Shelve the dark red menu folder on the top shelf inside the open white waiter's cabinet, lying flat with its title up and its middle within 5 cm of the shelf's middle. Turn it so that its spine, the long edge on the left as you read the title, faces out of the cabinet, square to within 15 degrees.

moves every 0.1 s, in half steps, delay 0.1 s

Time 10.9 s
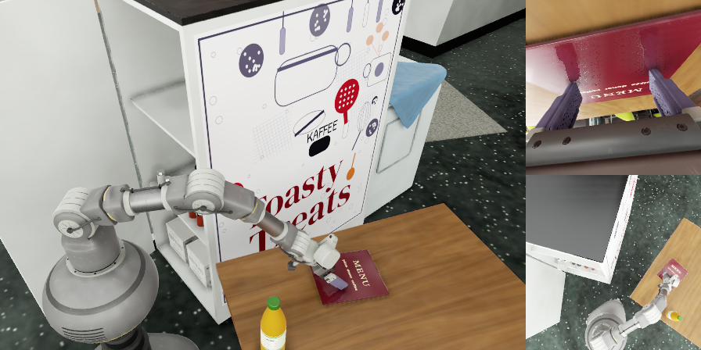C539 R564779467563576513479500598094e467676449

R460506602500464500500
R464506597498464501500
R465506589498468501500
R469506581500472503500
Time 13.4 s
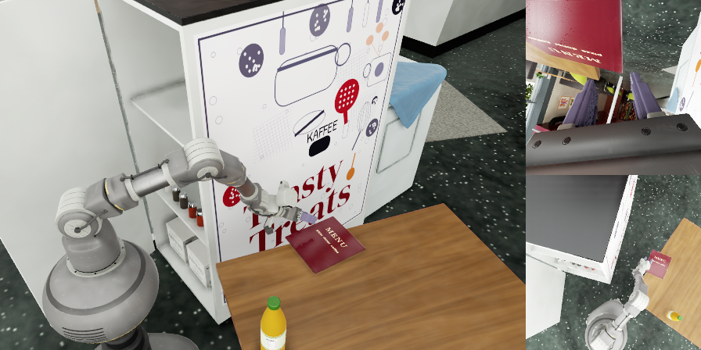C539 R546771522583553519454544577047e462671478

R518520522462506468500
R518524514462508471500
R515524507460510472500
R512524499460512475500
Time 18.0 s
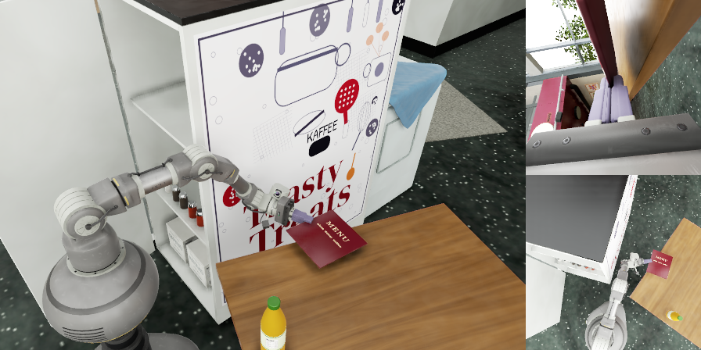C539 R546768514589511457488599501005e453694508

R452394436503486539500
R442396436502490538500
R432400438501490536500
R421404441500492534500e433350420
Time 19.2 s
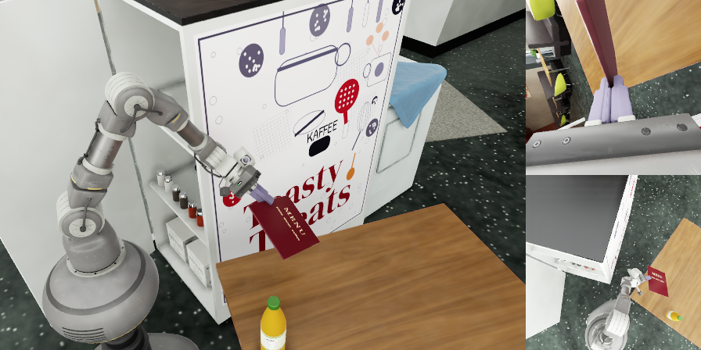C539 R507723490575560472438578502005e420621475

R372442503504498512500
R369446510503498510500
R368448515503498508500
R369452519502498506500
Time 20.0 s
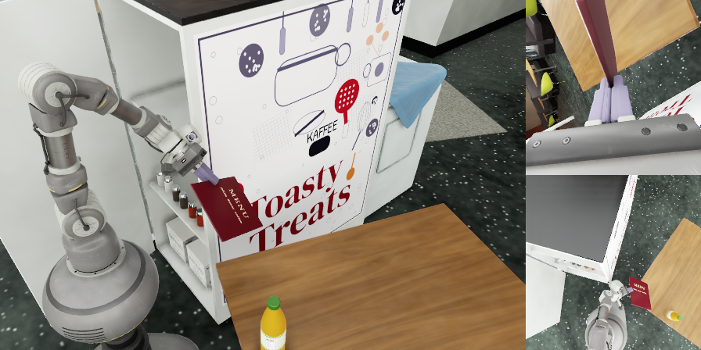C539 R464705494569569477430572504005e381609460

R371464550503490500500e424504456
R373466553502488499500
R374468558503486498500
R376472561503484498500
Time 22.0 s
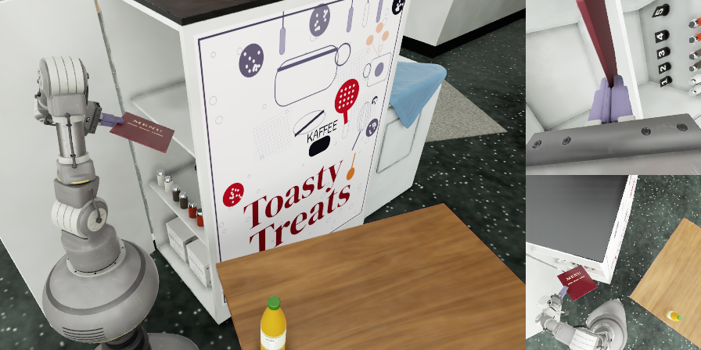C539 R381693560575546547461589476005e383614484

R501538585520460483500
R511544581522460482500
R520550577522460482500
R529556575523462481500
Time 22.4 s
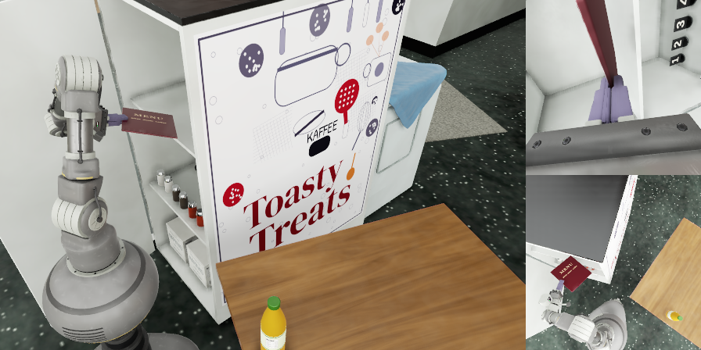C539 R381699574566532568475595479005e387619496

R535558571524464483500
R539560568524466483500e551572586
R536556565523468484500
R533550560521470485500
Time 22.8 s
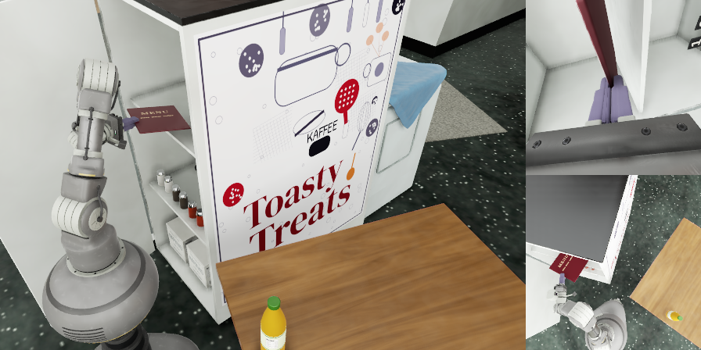C539 R386708586552515584489599489005e394628509

R524538551518474487500
R515528541512480489500
R508518529507486493500
R503510518
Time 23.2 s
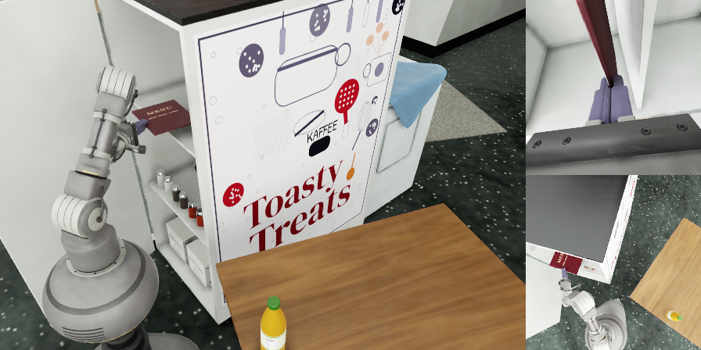C539 R391715595539503592498600498005e400638519

hold
R500500500502500499500
hold
hold
R510512507
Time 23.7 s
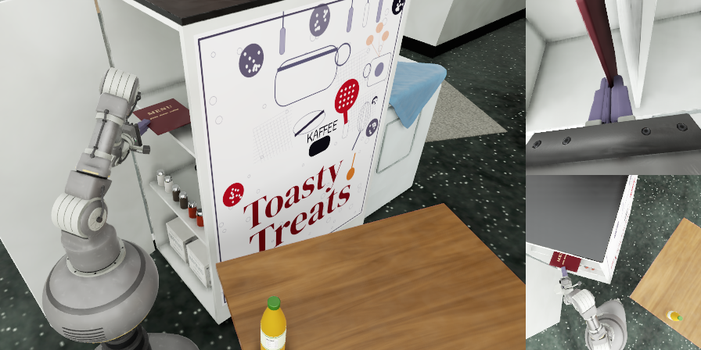C539 R391716597536501593500600499005e401640520

R519526516
R524538520e520538525
R521540519
R513538511
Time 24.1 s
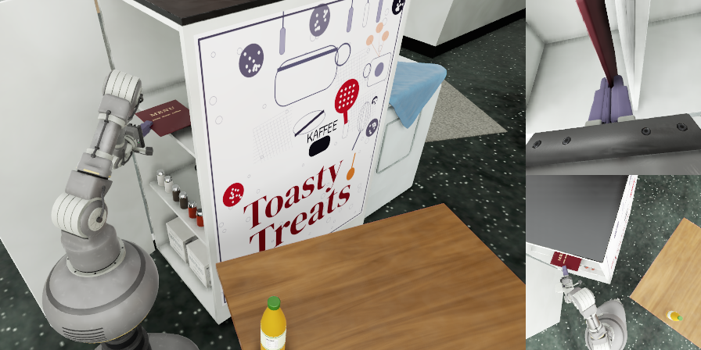C539 R394720599536500593500600499005e402643522

R509532506
R504520502
hold
hold
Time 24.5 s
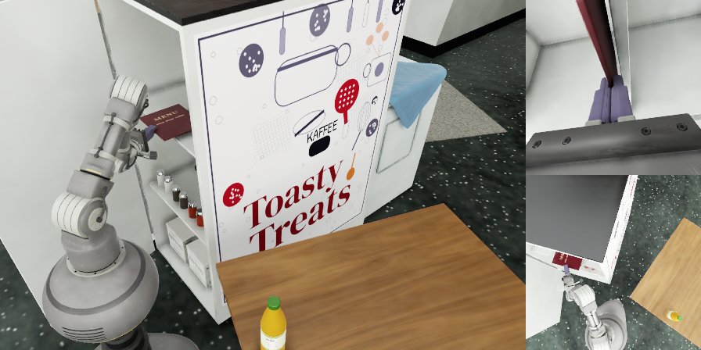C539 R395726601536500593500600499005e404649526

hold
R500502500
R500506500
R500510500
R500512500
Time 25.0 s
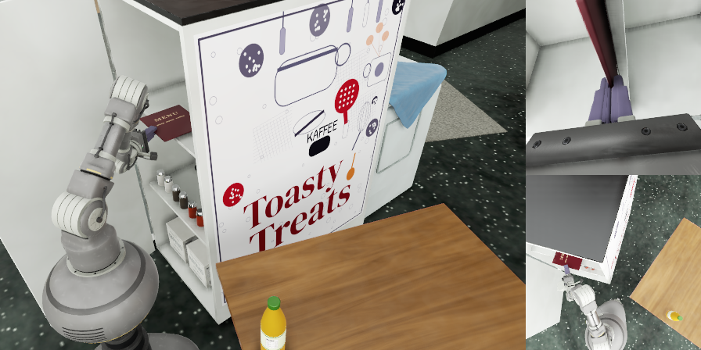C539 R395726601536501593500600499005e404649526

R499514498
R499516498
R500498500500500500500
R500498500
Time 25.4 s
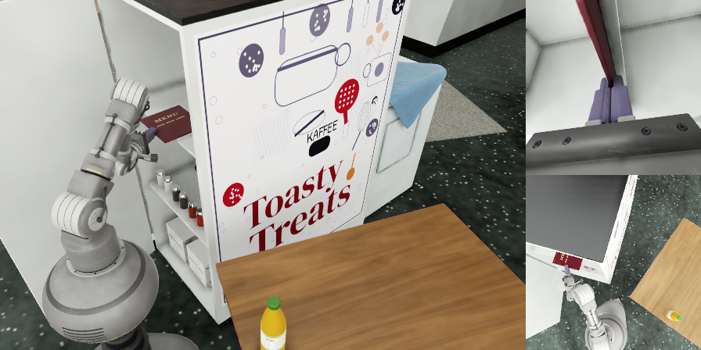C539 R395728601536498593501600501005e404652528

hold
hold
hold
hold
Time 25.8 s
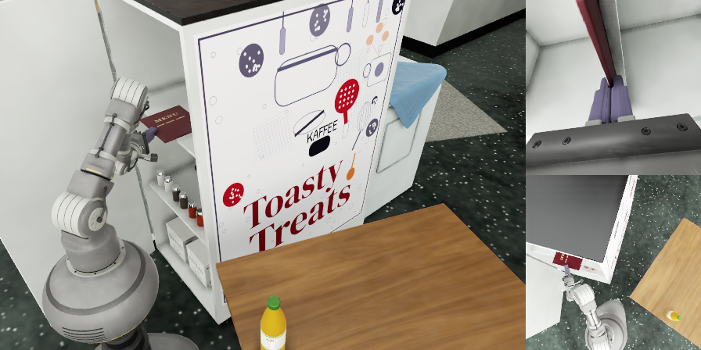C539 R395727601536499593500600500005e404651527

R499500498500500500540
R499500498498500501540
R499500498498500501540
R502500499498500501540
R502498499500500500540
R502498499500500500540
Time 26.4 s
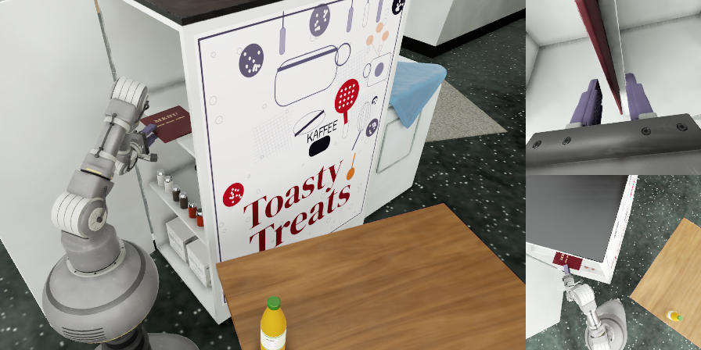C539 R395728601536500593500600500045e404650527

R500498500500500500540
R500500500500500500540
R500500500500500500540
R500500500500500500539
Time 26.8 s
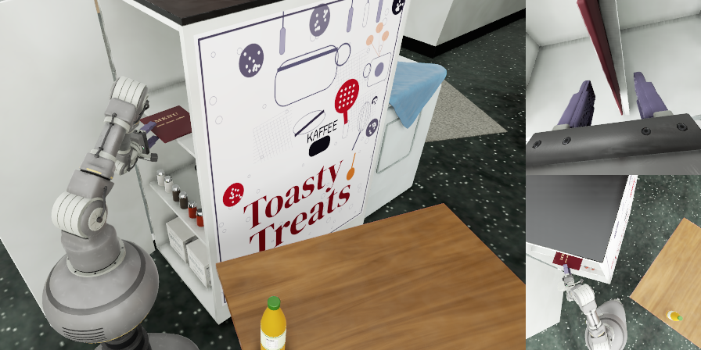C539 R395727601536500593500600500066e404650527

hold
hold
R499498498
R486490490496500501500
R471480479489500505500
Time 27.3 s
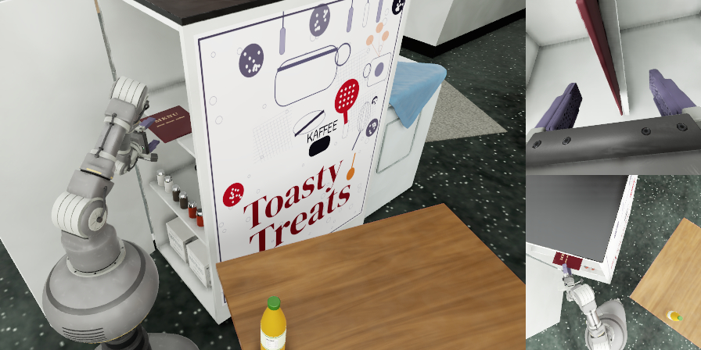C539 R395727601536500593500600500094e404650527

R465472478483510507500
R475468486481522508500
R488472496483534507500e470468482
R496478501486540508500e472484495
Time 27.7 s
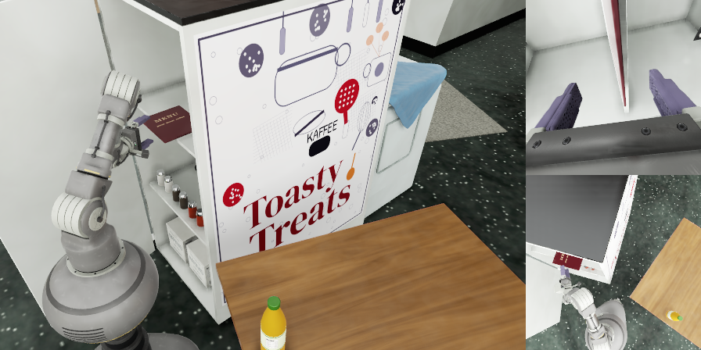C539 R391723598542510590496600491094e400644523

R499484498489544508500e472498505
R502486499490546507500e469506512
R504486499490546507500e472508512
R504484499491544509500e476508512
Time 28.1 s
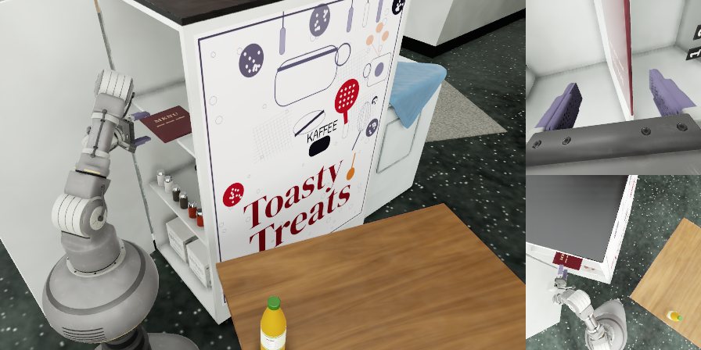C539 R391720598562518576489598486094e396642523

R511474505488534511500
R516466513486524515500
R531466522486512518500
R538476529486506518500
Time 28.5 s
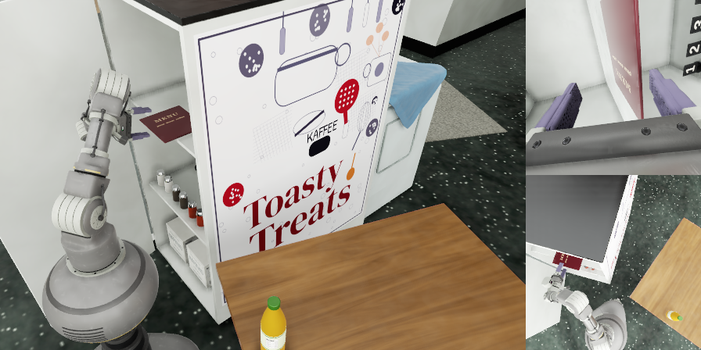C539 R393716599574527561479596482094e393641523

R547490538487502516500
R553496543488500514500
R564500552489498513500e544508493
R575502560491498511500
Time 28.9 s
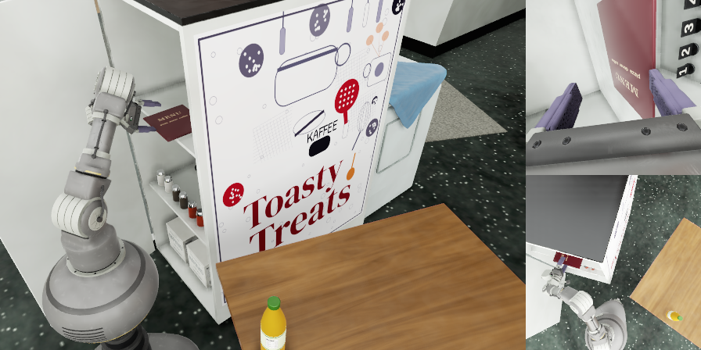C539 R400714606572539557470592476094e398639520

R582502567491498511500
R587502571493500510500
R590502571496500508500
R590502571497500507500e539538517
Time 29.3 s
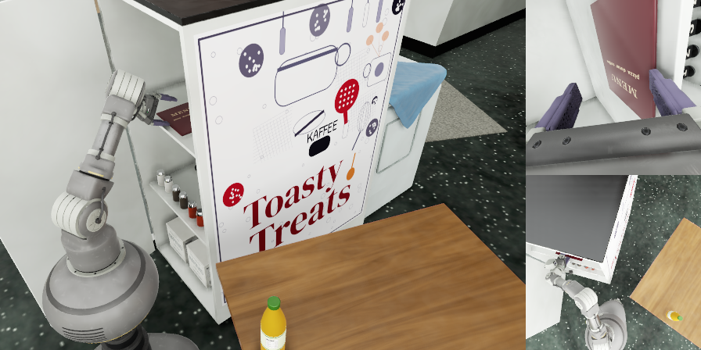C539 R414715616569546555464589471094e405642520

R587502571498498504500e537542518
R585502567498498504500
R577502563
R568500555
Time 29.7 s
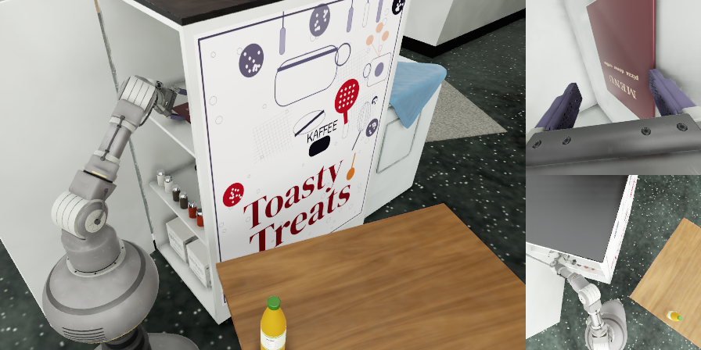C539 R428715628568550554461587469094e411648523

R554502545500498500500
R543502533
R527500520
R513500511
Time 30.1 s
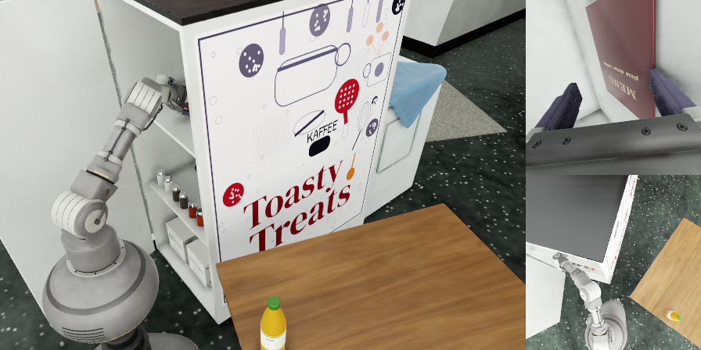C539 R437715635567550554461586468094e413654526

hold
hold
R481490484
R462482468
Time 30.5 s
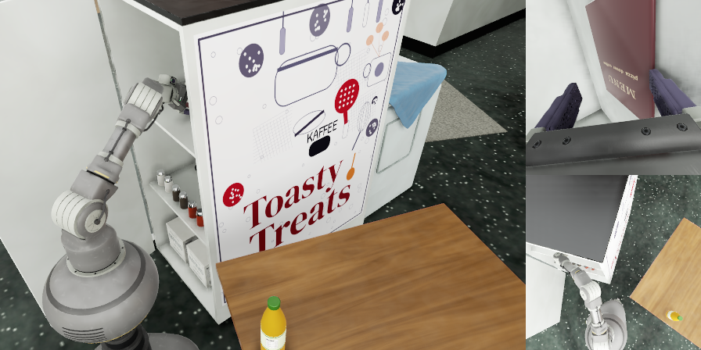C539 R438715636567550555461587468094e414655526

R436470448
R422466435e482444468
R413464429498502501500
R411466426495502503500
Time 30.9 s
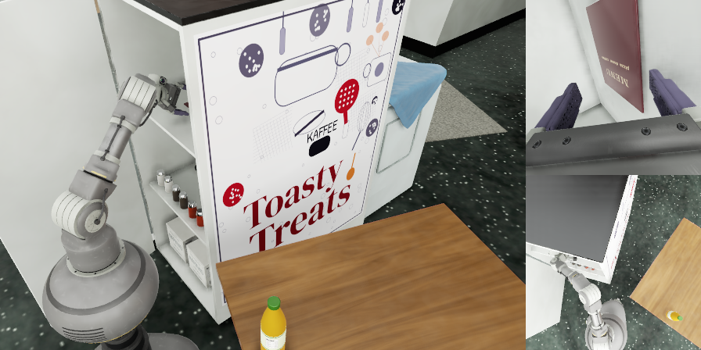C539 R428711628567550555461587469094e411648522

R411468426495502506500
R413472427491500509500
R422474432491500509500
R431478441491500509500
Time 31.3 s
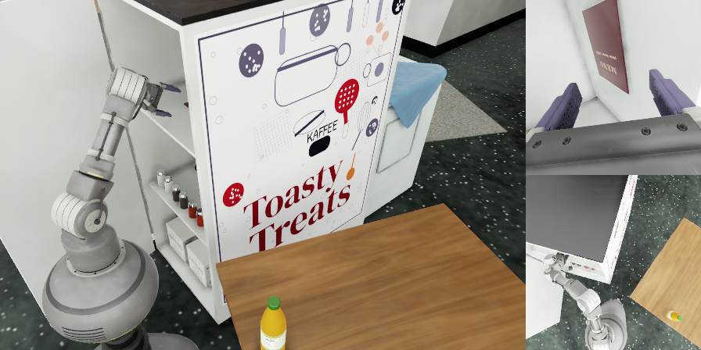C539 R414706616565553554459585466094e407639516

R444484452493502507500
R455488464493502507500e491482484
R471492476
hold
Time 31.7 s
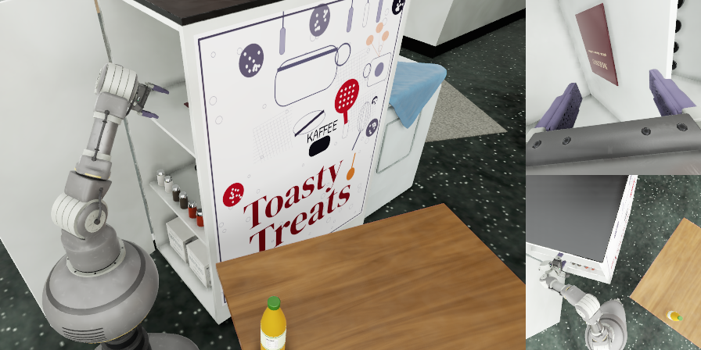C539 R404703608563558552455582464094e403633511

hold
hold
hold
hold
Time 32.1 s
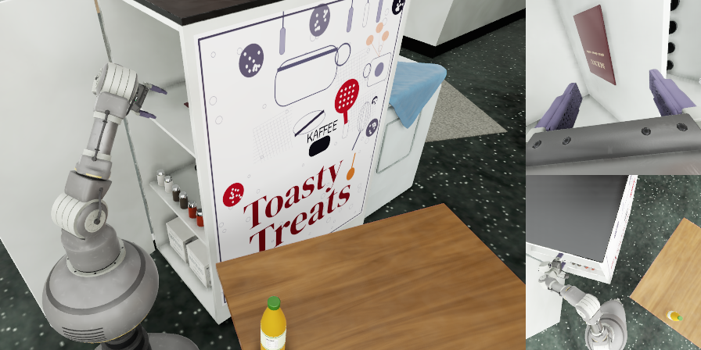C539 R403703608563559551454581463094e403632511

hold
hold
hold
hold
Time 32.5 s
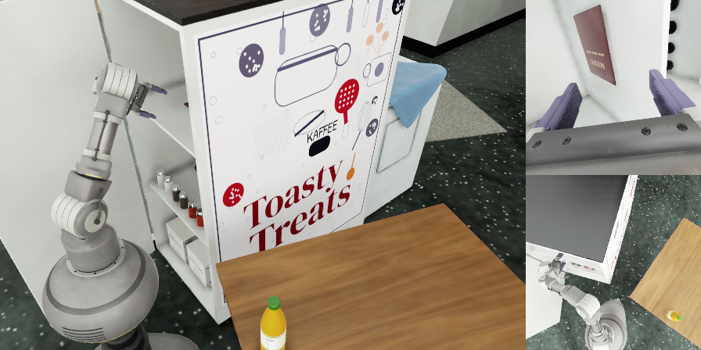C539 R403703608563559551454581463094e403632511

hold
hold
hold
hold
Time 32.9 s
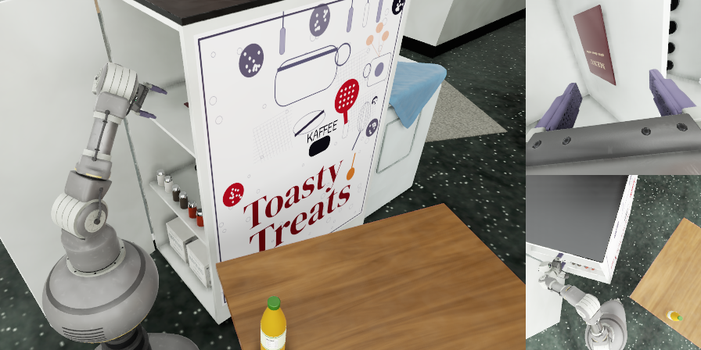C539 R403703608563559551454581463094e403632511

hold
hold
hold
hold
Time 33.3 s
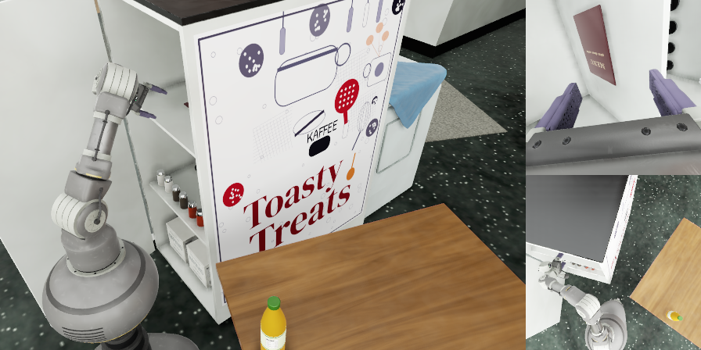C539 R403703608563559551454581463094e403632511

done
